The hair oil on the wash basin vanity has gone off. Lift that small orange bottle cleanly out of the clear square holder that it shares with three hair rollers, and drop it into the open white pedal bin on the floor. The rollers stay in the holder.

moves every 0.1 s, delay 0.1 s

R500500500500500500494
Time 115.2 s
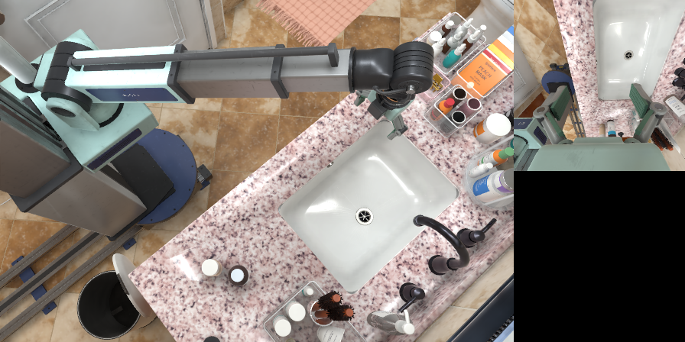C575 R569713337500600500564500423096e545664341

R506501503500502500500
R516503508500505500484
R530505514500509500500
R542507519500513500488
R551509523500516500500
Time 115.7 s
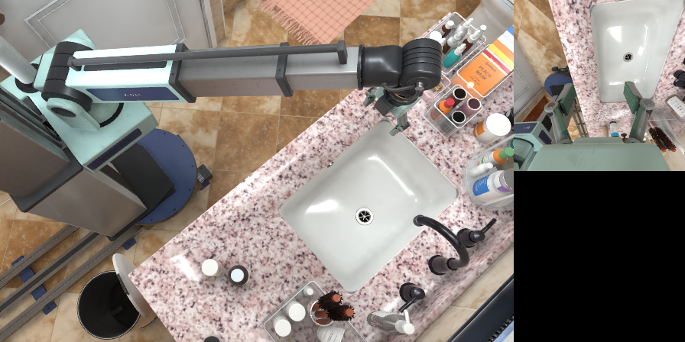C575 R579714342500600500556500417067e553665344

R557511526500519500486
R560512528500520500500
R562514528500520500487
R561518528500520500500
R560521528500520499495
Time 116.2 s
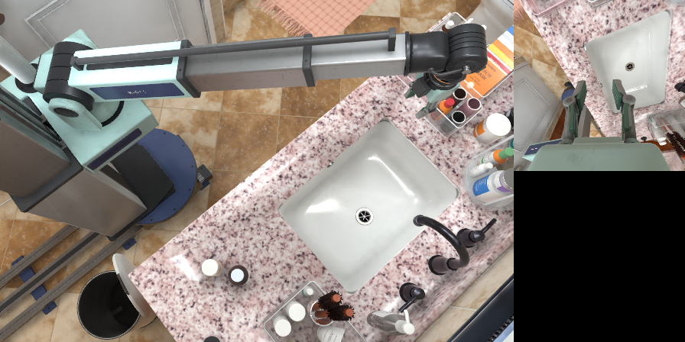C575 R604720353499600500530500405041e577669354

R559526527500520499500
R558529527500520499500
R554530524500519500500
R548530522500518500500
R539526518500515500500
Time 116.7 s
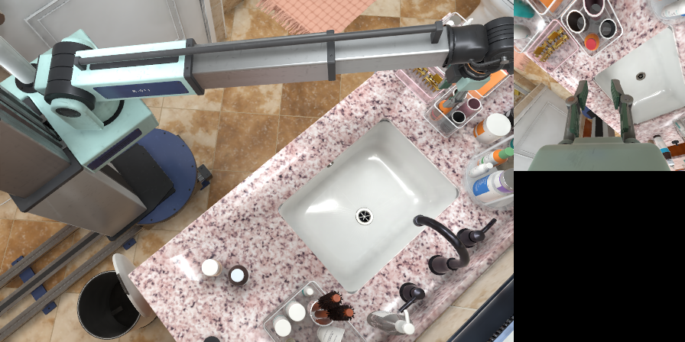C575 R624731362499600500505500400040e600679363

R530522514500511499500
R520515509500507499500
R510508505500504499500
R504504502
hold
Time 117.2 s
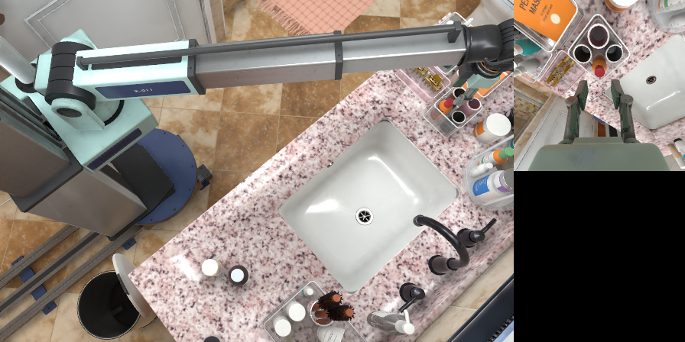C575 R633737366500600499494499400040e608684367

hold
R501507499
R501515499501500500500
R502524499
R501527499
R501526500
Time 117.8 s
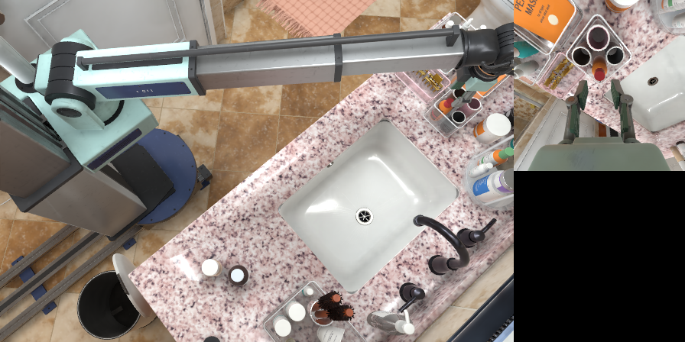C575 R633742366500600500494500400040e609690366

R500523500
R500518500
R500512500
R500508500
R500505500
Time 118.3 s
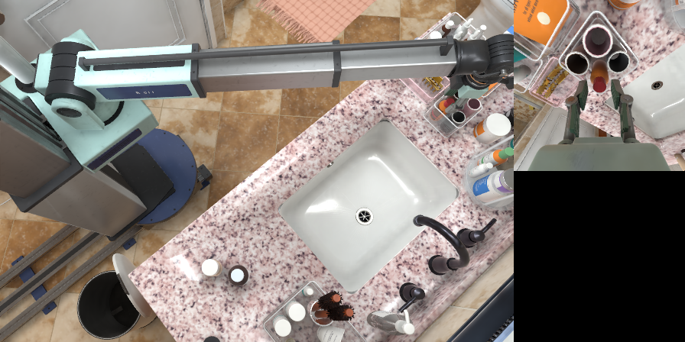C575 R633751366500600500494500400040e608696366

hold
hold
R500500500500500500460
hold
hold
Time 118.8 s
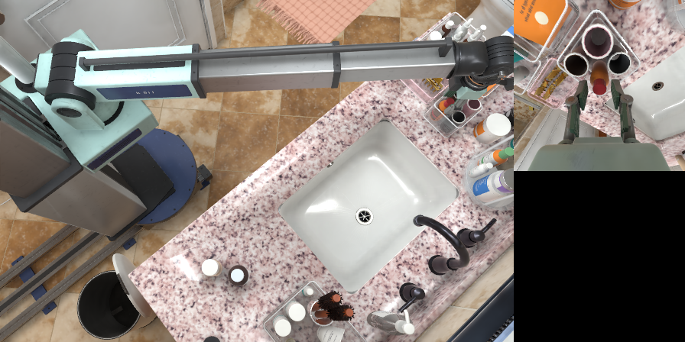C575 R633751366500600500494500400022e608697366

hold
hold
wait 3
R500494500
R500487500
R500475500
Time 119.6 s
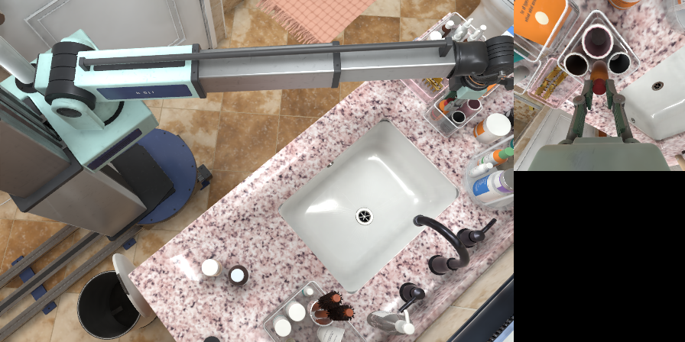C575 R633750366500600500494500400021e608696366

R500465500
R500453500
R500444500
R499436499
R495432496
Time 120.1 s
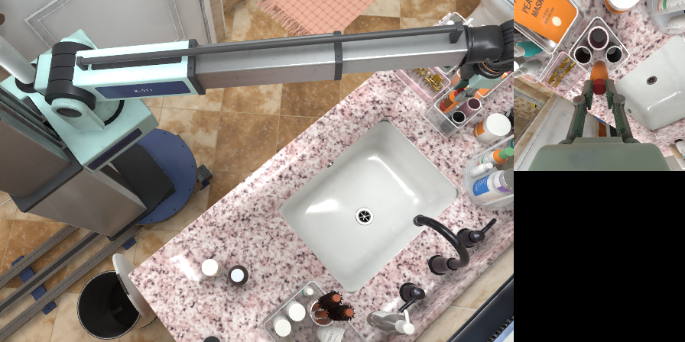C575 R633731366500600500494500400021e609679366

R482437488500503500500
R467449479500506500500
R451468470500509500500
R442483464500510500500
R438495462500511501500
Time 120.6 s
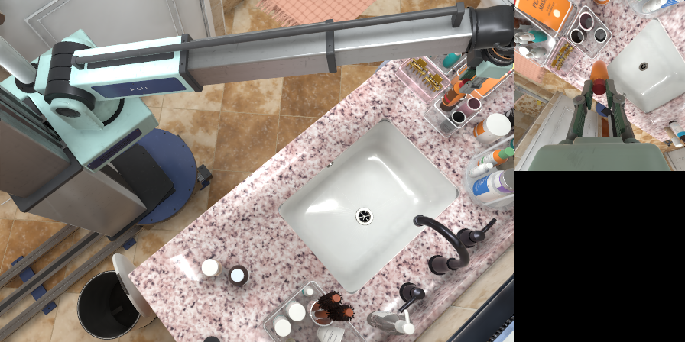C575 R617711356501600500484501401021e595662358

R437498460500511501500
R437500460500511501500
R437500460500510500500
R437500461500511500500
R436500461500511500500
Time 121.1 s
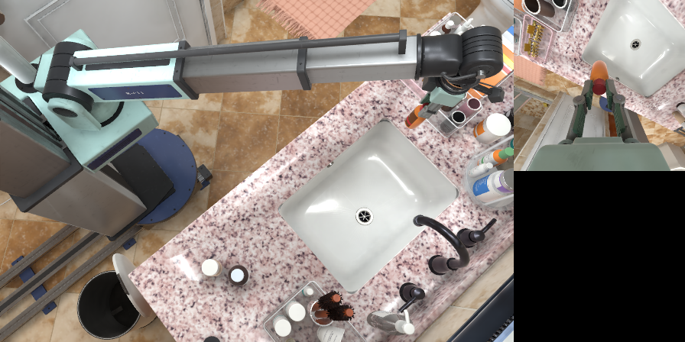C575 R593711341500600501470501404021e569662344

R436499461499511501500
R436500460499510501500
R437500460499510501500
R437500460500511500500
R437499460500511500500
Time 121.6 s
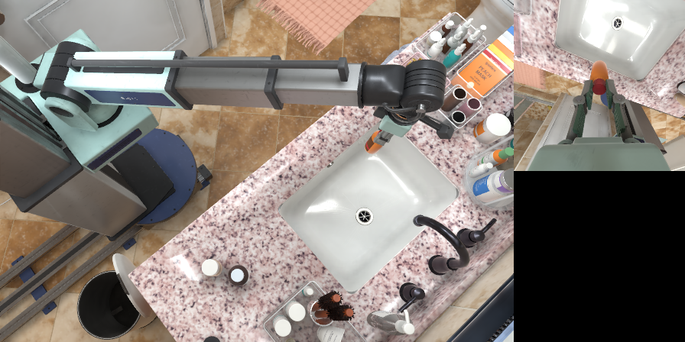C575 R567711324500600500456500410021e544663330

R436499461500511500500
R437500461500511501500
R437500461500511501500
R437500460500511500500
R436500460499510500500
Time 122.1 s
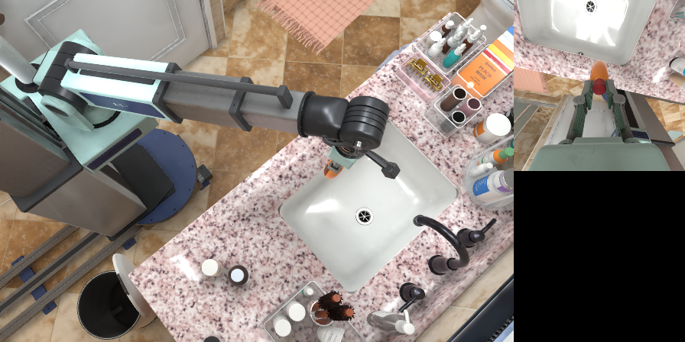C575 R540711308500600501442501418021e518664316

R436500460499510500500
R437500460499510501500
R437499461499511500500
R437499461499511499500
R437500461499511499500
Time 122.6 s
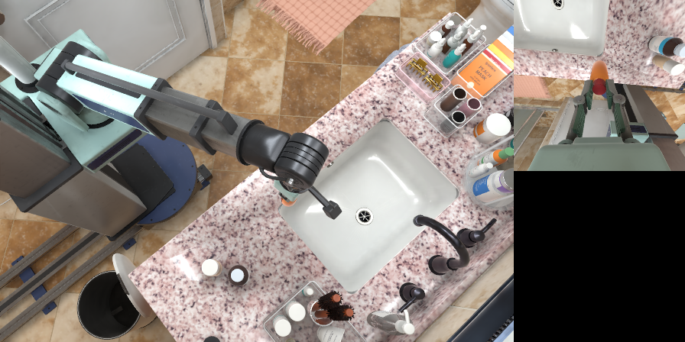C575 R514711292501600500431501428021e493664304

R437500460498511499500
R437500460498511499500
R436500460498511499500
R437500460498510499500
R437500460498510499500
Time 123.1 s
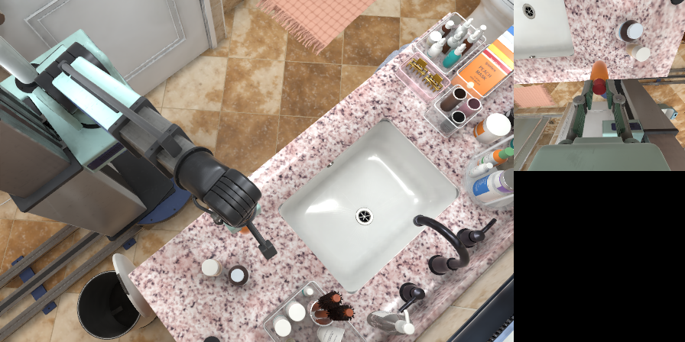C575 R485711274504600498419501441021e469665292

R437499460498511500500
R437499460499511500500
R437500460499511501500
R437500460499511501500
R436500460499511501500
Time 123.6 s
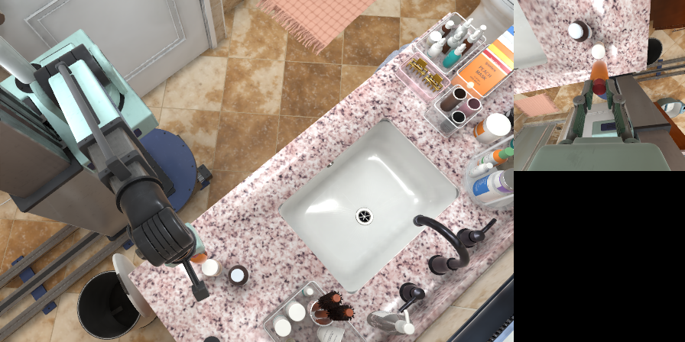C575 R461711259504600496412501453021e447666280

R437499461499511501500
R440500462500510501500
R444500465500509501500
R453500470500508501500
R462499476500506501500
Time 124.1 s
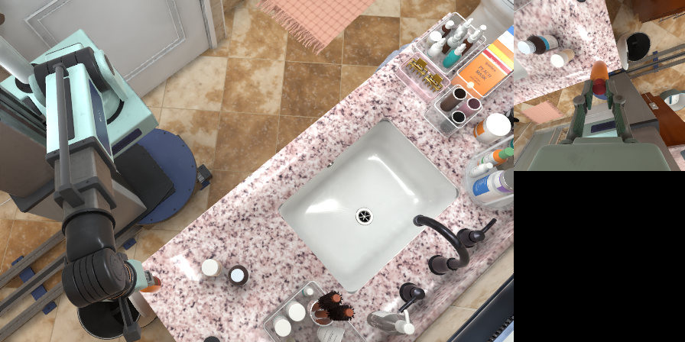C575 R436711244503600496406501466021e427666268

R477499485500504501500
R489500492
hold
hold
hold
R500499500 B500500499
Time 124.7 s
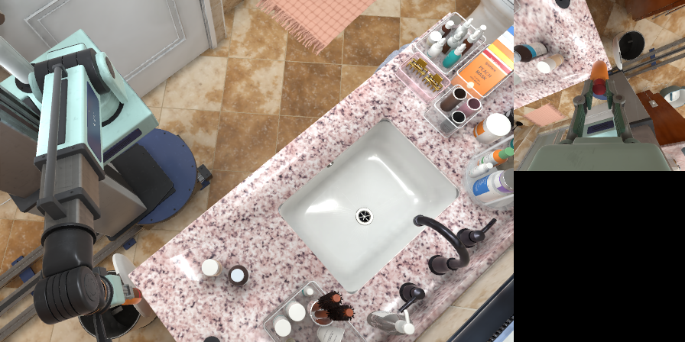C575 R430711240502600496405500469021e423666264

B500500491
B500500477
B500500460
B500500445
R500500500 B500500435
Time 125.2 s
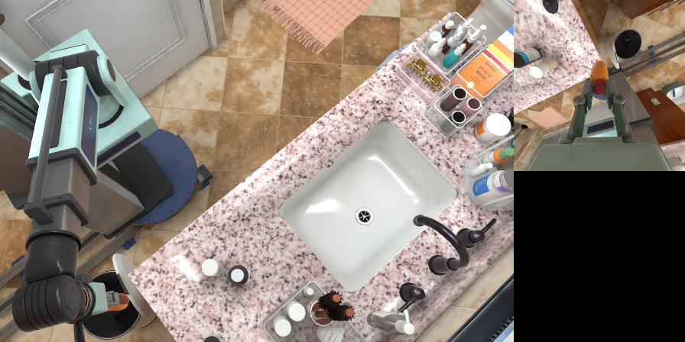C575 R418711236501600496402500479021e412665260

B500500430
B500500430
B500500434
B500500443
B500500456
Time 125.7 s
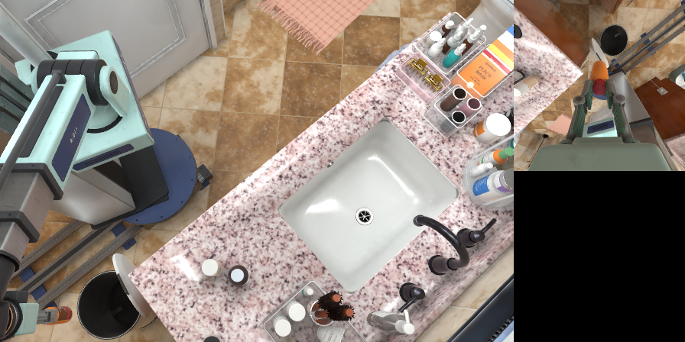C575 R385711230500600495400501505021e388665255

B500500472
hold
hold
hold
hold
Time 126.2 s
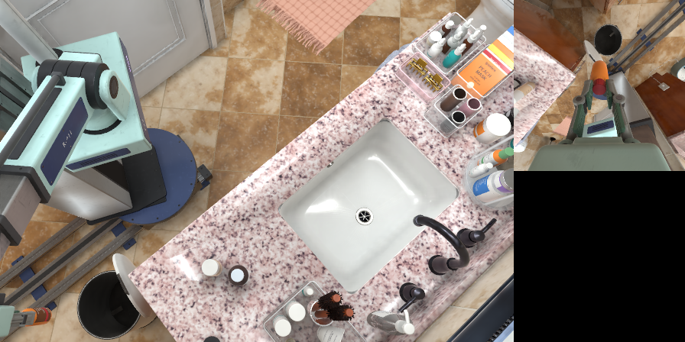C575 R381711230500600495400500508021e383665255

hold
R498511499
R495524497
R492540495
R489551494
R487560493
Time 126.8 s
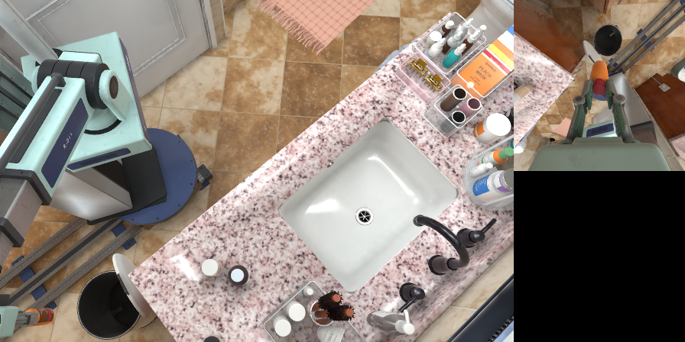C575 R379720229500600496400500508021e381675254

R486565492501500500500
R486568492
R486569492
R486570492501500500500
R486570492
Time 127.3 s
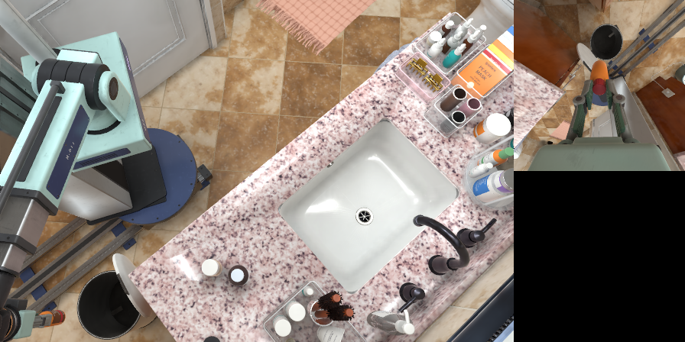C575 R373748225500600497400500508021e376698251

R487570492501500500500
R488569493501500500500
R489570494
R490570495501500500500
R491570495
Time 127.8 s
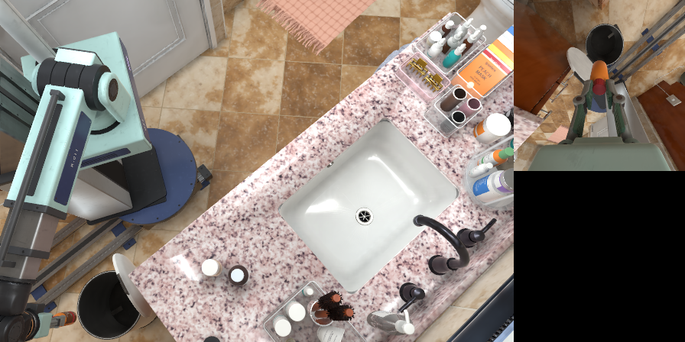C575 R368780222500600499400501508021e372722248

R492570496501500500500
R493571496
R494571496
R495571497
R496571498
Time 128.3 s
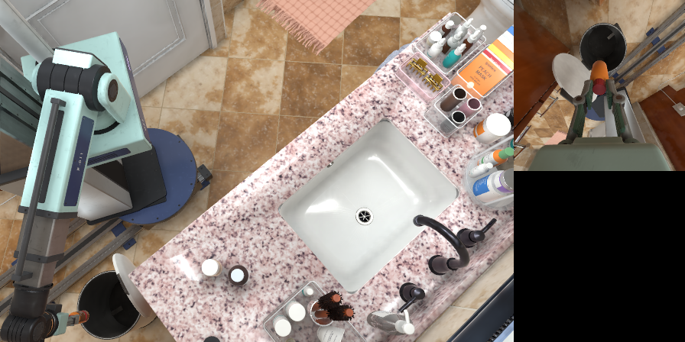C575 R365810220500600500400501508021e369747244

R497571499
R498572499
R499572499
R500572500
R500571500
